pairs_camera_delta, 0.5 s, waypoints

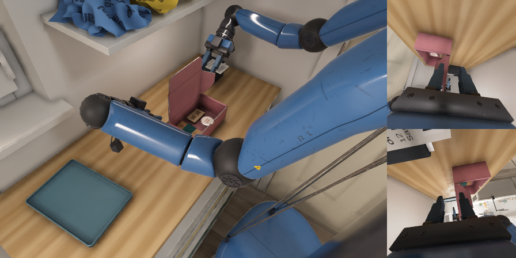R 53 -228 947, -45 89 5, 83 44 -34, 36. L -127 -36 754, 37 2 93, -83 -45 34, 36. Base. Camera 674, 6 -68 -73

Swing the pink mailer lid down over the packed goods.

R: position x=-5 y=+21 z=-28 rotation rx=+0.0 ry=+1.4 rz=+1.2 | L: position x=+21 y=-19 z=+11 rotation rx=-0.1 ry=+1.2 rz=+1.2
